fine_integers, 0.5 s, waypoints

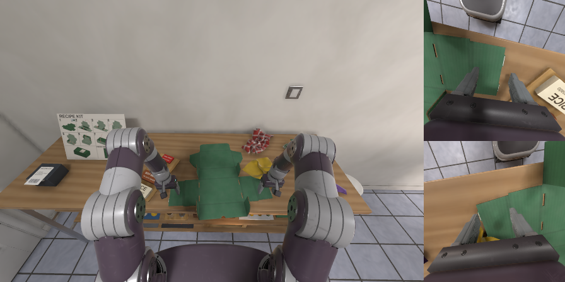R 436 -289 892, -1 6 -100, -3 100 6, 66. L 426 218 892, 0 -7 -100, -2 100 -7, 66. Base. Camera 26 0 1652, 72 0 -69, 0 -100 0
43630,-28915,89167,405,-31310,-946,6637,42582,21803,89194,391,-31392,1043,6583,0,0,0

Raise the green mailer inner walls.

45642,-31406,92167,406,-31309,-945,6937,43604,16807,90194,375,-31390,982,3783,1,-10,-4
